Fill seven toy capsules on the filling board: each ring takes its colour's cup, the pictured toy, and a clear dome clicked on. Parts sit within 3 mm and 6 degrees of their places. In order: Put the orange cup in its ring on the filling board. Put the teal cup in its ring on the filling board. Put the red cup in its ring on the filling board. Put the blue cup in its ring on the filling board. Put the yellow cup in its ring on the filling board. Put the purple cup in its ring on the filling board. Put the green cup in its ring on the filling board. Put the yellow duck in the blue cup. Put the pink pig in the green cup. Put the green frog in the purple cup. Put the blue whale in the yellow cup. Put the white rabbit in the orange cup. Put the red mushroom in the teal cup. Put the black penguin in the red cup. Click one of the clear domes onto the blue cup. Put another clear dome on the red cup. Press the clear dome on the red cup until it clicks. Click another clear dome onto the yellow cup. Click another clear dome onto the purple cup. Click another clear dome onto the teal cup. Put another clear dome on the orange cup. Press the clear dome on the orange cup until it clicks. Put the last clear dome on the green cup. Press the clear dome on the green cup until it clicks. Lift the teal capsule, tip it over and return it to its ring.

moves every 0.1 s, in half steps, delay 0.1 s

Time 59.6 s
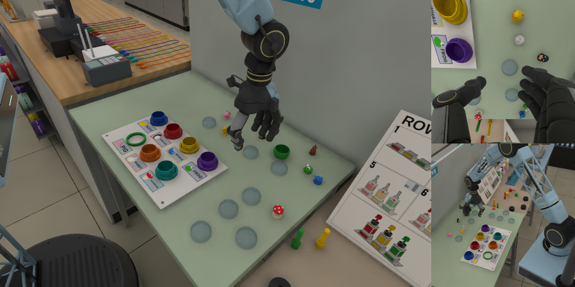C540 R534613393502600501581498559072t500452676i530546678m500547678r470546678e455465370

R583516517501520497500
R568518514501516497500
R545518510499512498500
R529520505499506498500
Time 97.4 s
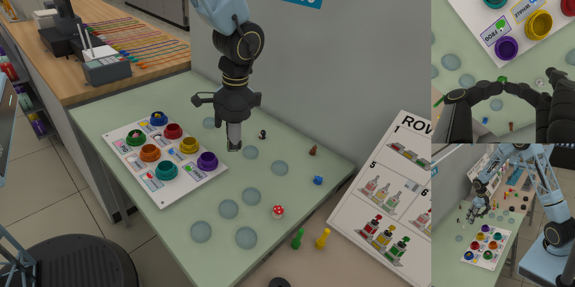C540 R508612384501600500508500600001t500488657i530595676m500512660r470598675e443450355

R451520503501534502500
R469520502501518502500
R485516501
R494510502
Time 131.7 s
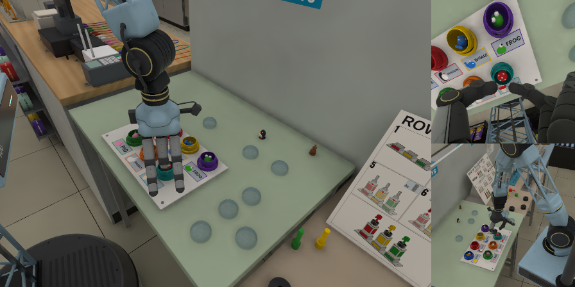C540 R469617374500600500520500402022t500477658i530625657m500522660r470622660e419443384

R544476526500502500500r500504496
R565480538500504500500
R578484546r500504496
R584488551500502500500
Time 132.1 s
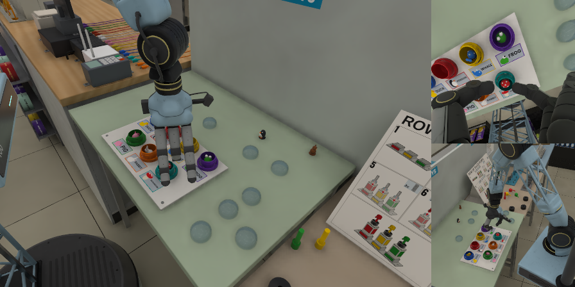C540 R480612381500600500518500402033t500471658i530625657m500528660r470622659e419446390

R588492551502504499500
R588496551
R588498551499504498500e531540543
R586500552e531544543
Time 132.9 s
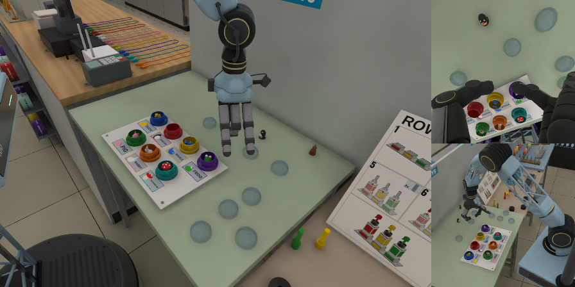C540 R518611404499600499514500401034t500470658i530625657m500528660r470622659e434465406

R588516549501504497500
R583520549
R571526542501502497500
R556526530501502497500
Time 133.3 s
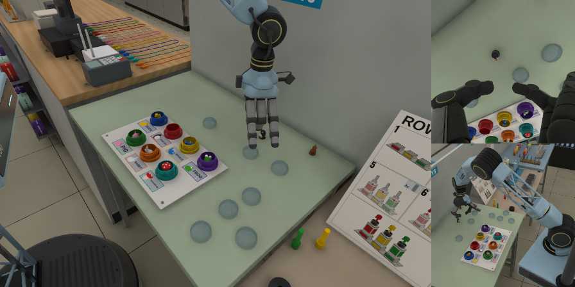C540 R536615415499600499512499401034t500470658i530625657m500528660r470622659e444479411

R536524520
R521524512
R508518506
R503508501
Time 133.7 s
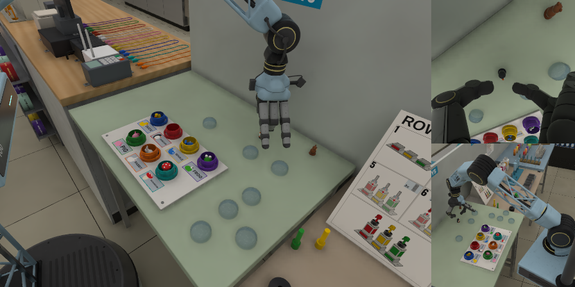C540 R543620419500600499511500401034t500470658i530625657m500528660r470622659e448485412

R499502498
hold
R500500500
hold
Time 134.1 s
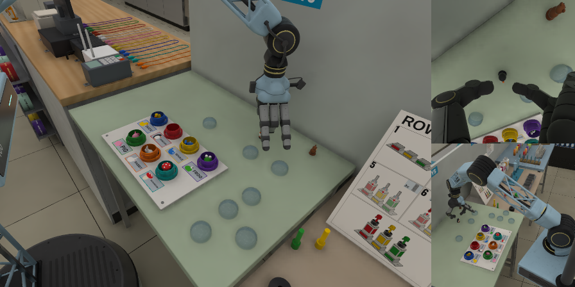C540 R543621419500600500511500401034t500470658i530625657m500528660r470622659e448485412

R500502500t500503500m500498500r500503497
R499518498500498500500t500506500m500495500
R499534498500494500500m500495500
R499536498500494500500m500495500
R499528498500496500500t500502500m500495500
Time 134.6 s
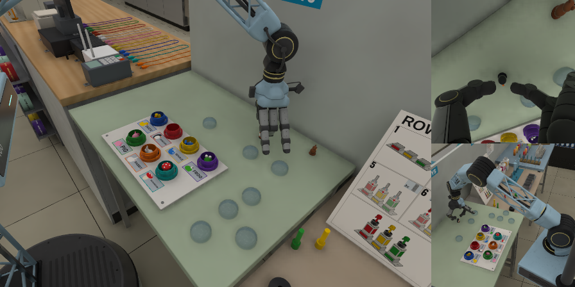C540 R543626418500600500514500401024t500475658i530625657m500523660r470621660e450488412

R500518500t500502500m500495500
R501510502t500503500m500495500
Rt500504500m500495500
Rt500504500m500495500
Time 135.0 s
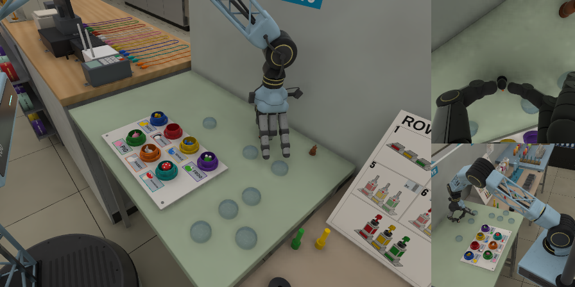C540 R544629419500600500515500401016t500478658i530625657m500517660r470621660e451490412

Rt500504500m500495500
Rt500504500m500494500
Rt500500499m500499499
Rt500501498i500499501m500496497r500503498
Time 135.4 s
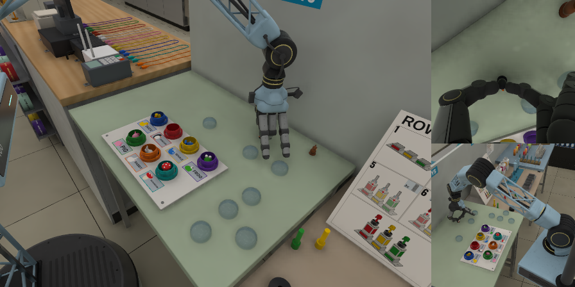C540 R543629419500600500515500401010t500480659i530625657m500514661r470621660e451490412

R500502500t500503497i500496504m500493495r500499501
Rt500505497i500491507m500492496r500494505
Ri500491507r500492506
Rt500506497i500492506m500492496r500491507
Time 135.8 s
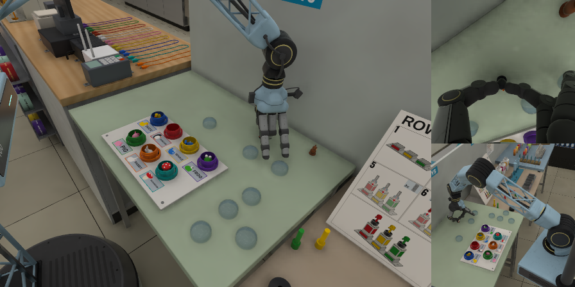C540 R543629419500600500515500401010t500480658i530617664m500513660r470617664e451490412

Ri500492506r500492506
Ri500492505r500492505
R499496498i500492505r500494504
R499488498i500492505
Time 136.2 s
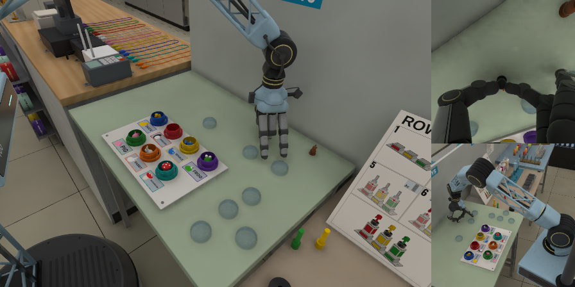C540 R543629418500600500515500401009t500480658i530607670m500513660r470607671e451490412

R498478501500498500500i500492505r500495503
R486460502500490500500r500496502
R469446502500478500500
R443444500500464500500r500498501
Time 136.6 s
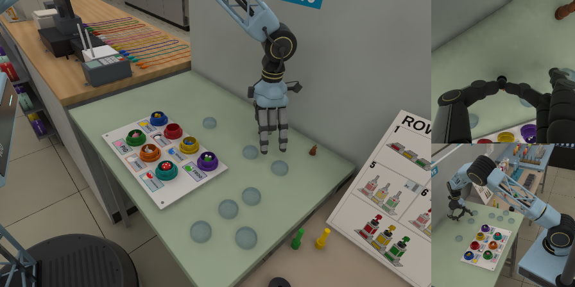C540 R539619419500600500526500404009t500480658i530600675m500513660r470603673e447482411

R418452499500452500500r500497502
R401462499498444501500
R389470502499442503500e438426478
R387480501499442503500r500500499e440432477
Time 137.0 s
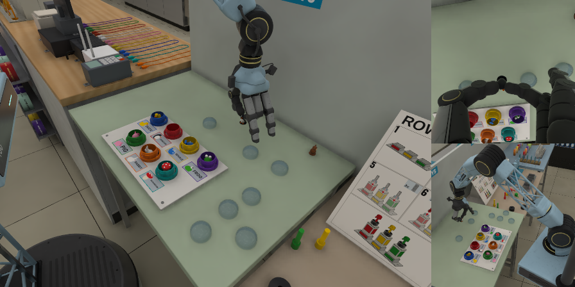C540 R517612419501600500563500422009t500480658i530600675m500513660r470600675e435465405

R385486502499442503500e445438472
R385492502499442503500r500500499e448444471
R384498500499442503500r500496502e452450469
R384504500501444502500r500494503e457456472
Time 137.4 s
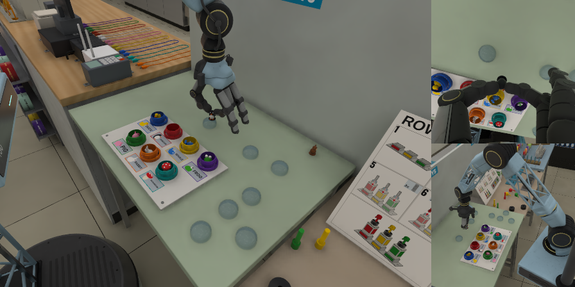C540 R491611419501600500590499457009t500480658i530599675m500513660r470598675e423452399

R389508500501444502500e462464474
R404514502499450503500e473476481
R422518500499460503500
R446520501499474503500
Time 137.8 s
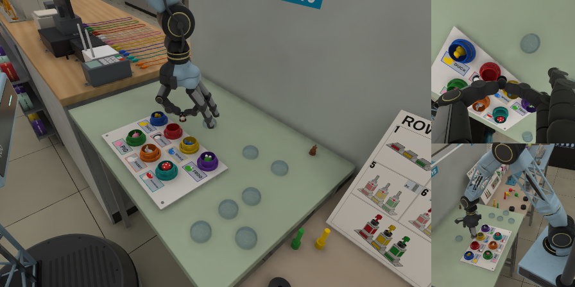C540 R474614419501600500599499488009t500480658i530599675m500513660r470595677e417446394

R466520500501486502500
R484516501
R496510499
R499504498500500500500
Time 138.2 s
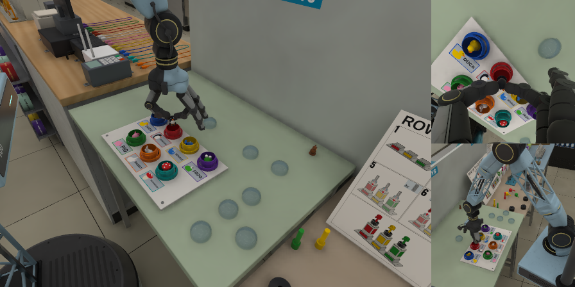C540 R469617419500600500600500494009t500480658i530599675m500513660r470594677e417447395

R500502500
hold
hold
R500516500
R500530500
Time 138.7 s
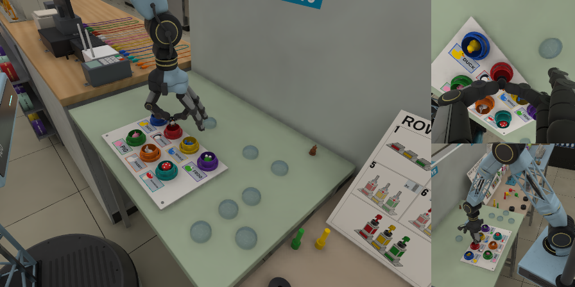C540 R469619419500600500600500495009t500480658i530599675m500513660r470594677e418448395

R502532499
R502526499
R499518498
R500512500
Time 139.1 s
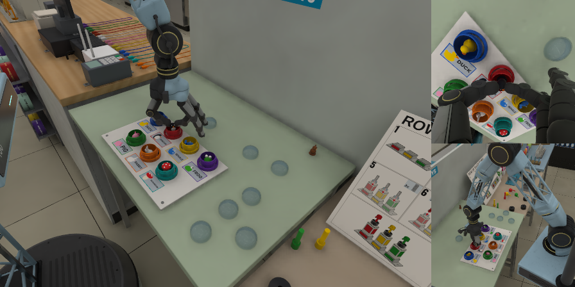C540 R469625419500600500600500494009t500480658i530599675m500513660r470594677e422451398

hold
R500502500
hold
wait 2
Rt500503498m500496498
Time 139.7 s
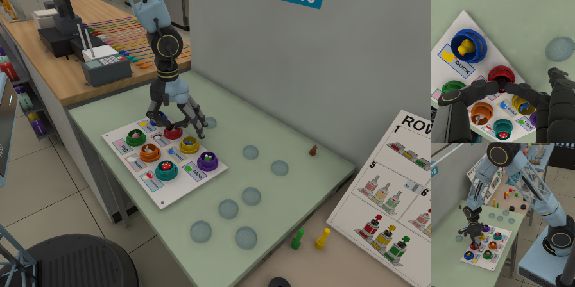C540 R469625419500600500600500494009t500480658i530599675m500513660r470594677e423452398

Rt500500499m500499500
Rt500499500m500501500
Rm500502500
Rt500497500i500506497m500505500r500507497
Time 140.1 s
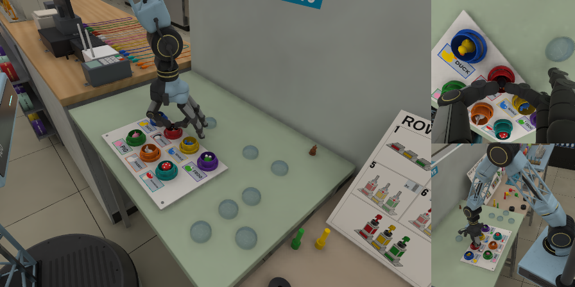C540 R469625419500600500600500494011t500480658i530600675m500514660r470595677e423452398

Rt500499500i500514491r500517491
Ri500518488r500519489
Rt500501500i500514489r500515490
R500496500r500510492
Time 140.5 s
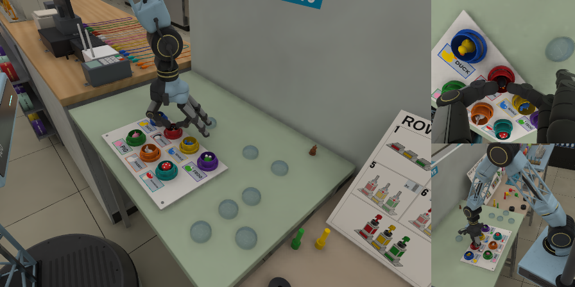C540 R469625419500600500600500494015t500479657i530616664m500517660r470613667e423452398

R500490500
R500476500i500504497r500506496
R500454500i500504497r500506496
R500446500i500504497r500505496
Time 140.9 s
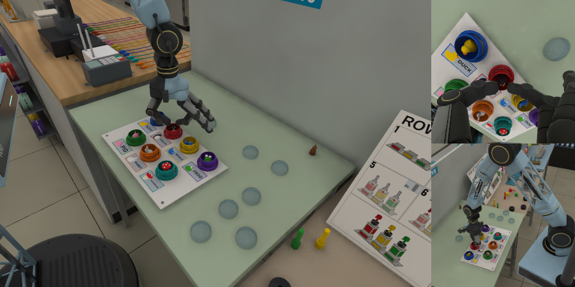C540 R469618419500600500600500494015t500479657i530622659m500517660r470623659e419448396

R499456498i500503498
R500476500r500502498
R500488500i500501499r500504496
hold
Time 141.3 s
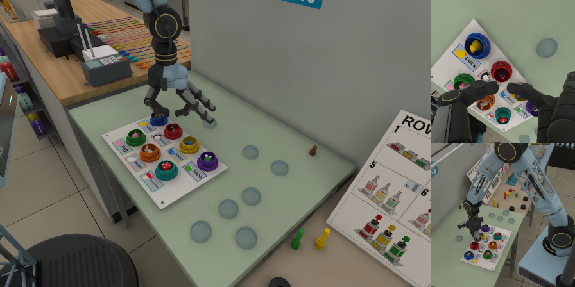C540 R469613419500600500600500494015t500479657i530624657m500517660r470622660e415445393

hold
hold
R485500518m500501500
R469500533
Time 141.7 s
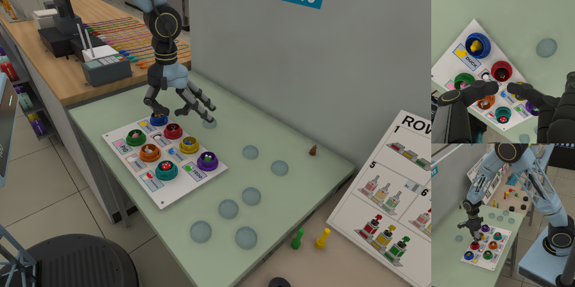C540 R468613420500600500600500494015t500479657i530625657m500517660r470622660e414445394

R460500540
R460500540500502500500
R462500540
R462504540
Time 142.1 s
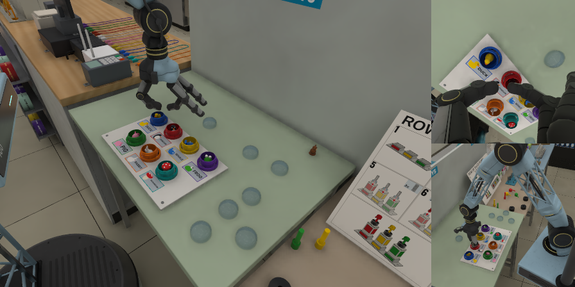C540 R459613429500600500600500493015t500479657i530625657m500518660r470622660e408445398

R464524537
R468542531
R480546521
R489538510
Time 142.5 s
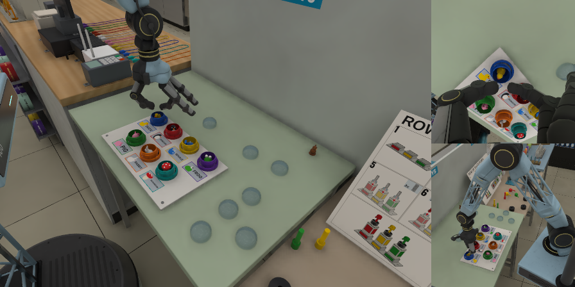C540 R452621436500600500600500494015t500479657i530625657m500518660r470622660e408449405

R495524504
R498512501
R502504499
hold
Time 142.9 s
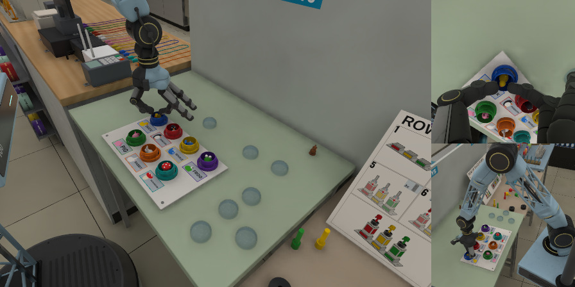C540 R452624436500600500600500494015t500479657i530625657m500518660r470622660e410451407

hold
hold
R500502500t500502500m500499500r500503497
R500506500t500505500m500495500
R500506500
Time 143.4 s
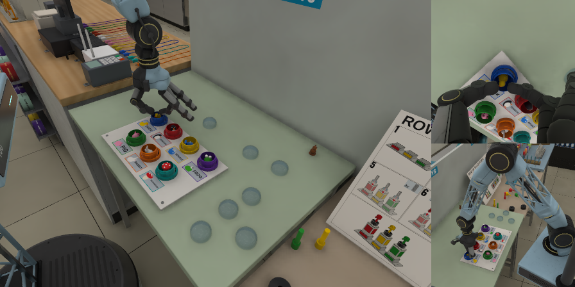C540 R452625436500600500600500494013t500481657i530625657m500517660r470621660e411451407

R500504500t500504500m500495500
Rt500504500m500495500
Rm500495500
Rt500499500m500499500
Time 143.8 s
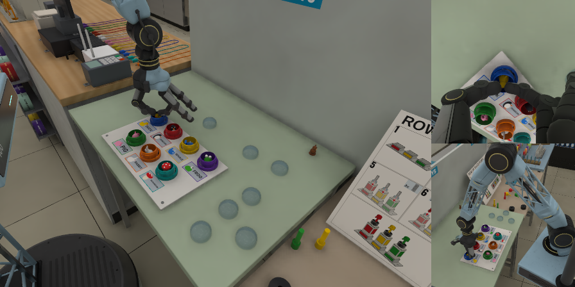C540 R452625436500600500600500494005t500484658i530625657m500512661r470621660e411452408

Rt500501498i500498502m500496497r500502498
Rt500502498i500493506m500494496r500499501
Rt500504498i500493506m500493496r500495504
Ri500492506r500493506
Rt500505498i500492506m500493497r500492506
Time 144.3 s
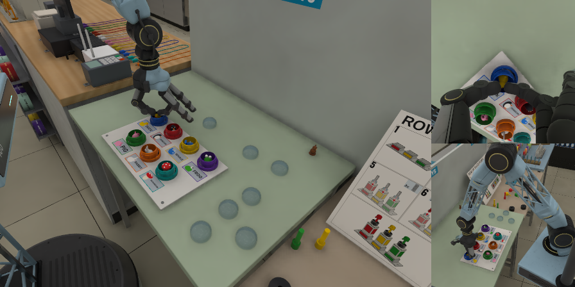C540 R452625436500600500600500494004t500484658i530618663m500511660r470616664e411452408

R499500498t500505497i500492506r500493505
R501500496i500492505
R501500496i500492505r500499501
Ri500492505
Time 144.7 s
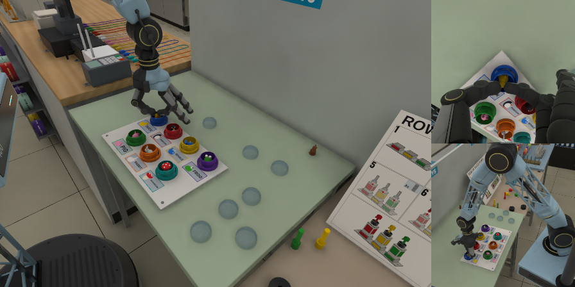C540 R452625435500600500600500494004t500484657i530607670m500512660r470607671e411451407

R500502500i500492505
Ri500492504
hold
hold
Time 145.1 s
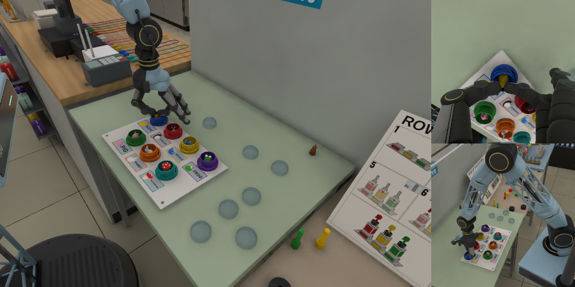C540 R452625435500600500600500494004t500484657i530598675m500512660r470608670e411451407

Rt500502499i500501500m500496498
Rt500499500i500503499m500499500
Rm500501500
Rt500499500
R499500498t500499500m500502500
Rt500498500i500508495m500504500r500505496
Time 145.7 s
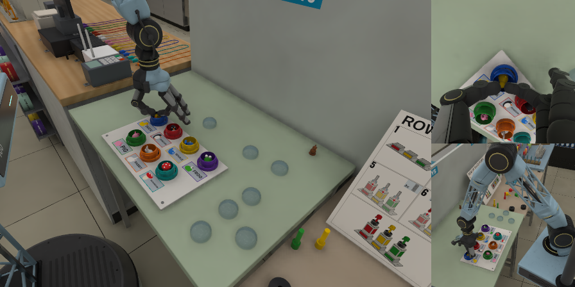C540 R452625435500600500600500494006t500483657i530600674m500513660r470608670e411451407

Ri500510494r500507495
Ri500515490r500510493
R500496500i500515490r500510492
R500490500i500513490
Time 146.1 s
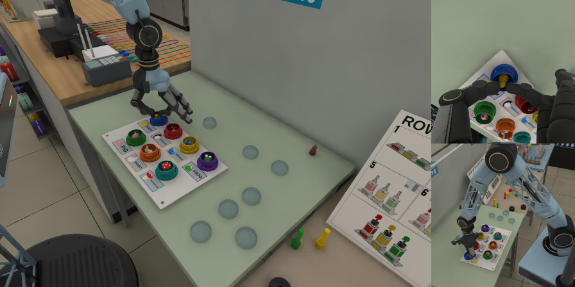C540 R452625435500600500600500494011t500482657i530615665m500516660r470617664e411451407

R501480502i500508493
R502470508i500505496r500505496
R504468507
R501476504i500502499r500505496
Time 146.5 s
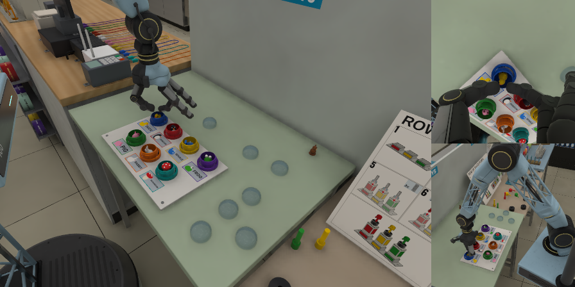C540 R453619436500600500600500494011t500482657i530625657m500516660r470621660e408448405

R501486502r500503497
R500492500r500502498
Rr500503497
hold
